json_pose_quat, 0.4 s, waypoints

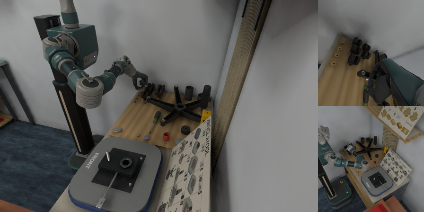R 403 63 890, 20 -7 -98, 42 91 2, 0, tips 18 36 106, 19 56 108, 6 44 64, -10 42 58, -22 40 53. Base. Camera 741 -842 1429, -20 80 -57, 97 25 2
{"arm": {"position": [0.403, 0.063, 0.890], "rotation": [0.108, 0.217, 0.970, -0.012], "gripper": 0.000, "thumb": [0.018, 0.036, 0.106], "index": [0.019, 0.056, 0.108], "middle": [0.006, 0.044, 0.064], "ring": [-0.010, 0.042, 0.058], "little": [-0.022, 0.040, 0.053]}, "base": [0.000, 0.000, 0.000]}

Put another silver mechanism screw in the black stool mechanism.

{"arm": {"position": [0.417, -0.039, 0.890], "rotation": [0.100, 0.311, 0.945, -0.022], "thumb": [0.018, 0.039, 0.105], "index": [0.019, 0.052, 0.106], "ring": [-0.010, 0.041, 0.058], "little": [-0.021, 0.040, 0.053]}}
